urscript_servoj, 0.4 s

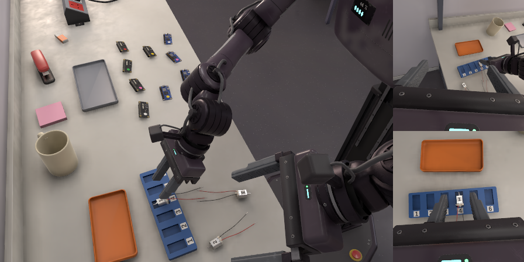R joints 41 4 -49 77 -40 -75 -94, 606 51 83, 54 3 -84, 5 -100 0, 40. L joints 23 77 -4 122 -63 -6 -77, 534 275 311, 67 -37 -65, -38 -92 12, 110. Torso joints 796. Camera 658 457 736, -21 -62 -76, -95 32 -1
servoj([0.7226, 0.0683, -0.8577, 1.3415, -0.7063, -1.3008, -1.6461]) # right
rq_move(162) # right
servoj([0.3972, 1.3376, -0.0762, 2.1264, -1.0965, -0.0983, -1.3467]) # left
rq_move(0) # left
set_torso([0.796])

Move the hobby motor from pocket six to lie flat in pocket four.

servoj([0.6941, 0.0436, -0.7747, 1.4287, -0.7845, -1.3973, -1.6364]) # right
servoj([0.4004, 1.3359, -0.0791, 2.1249, -1.0978, -0.0993, -1.3474]) # left
